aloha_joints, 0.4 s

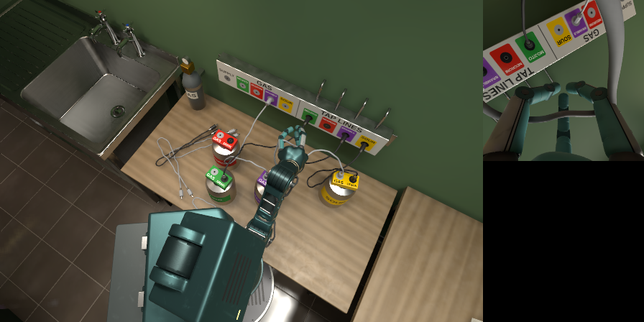R joints -58 19 137 -6 -109 -39, 317 443 422, 24 96 -15, -46 25 85, 11, tips 0 -15 152, 12 7 152, -11 6 153. Torso joints 728. Base. Camera 113 -41 1293, 1 41 -91, 100 -8 -2
[-1.014, 0.337, 2.395, -0.109, -1.894, -0.675, 0.07, 0.000, -0.015, 0.152, 0.012, 0.007, 0.152, -0.011, 0.006, 0.153, 0.728, 0.000, 0.000, 0.000]

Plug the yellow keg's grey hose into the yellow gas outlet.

[-0.745, 0.298, 2.440, 0.124, -1.908, -0.779, 0.07, 0.000, 0.011, 0.138, -0.019, -0.011, 0.129, 0.021, -0.012, 0.129, 0.728, 0.000, 0.000, 0.000]
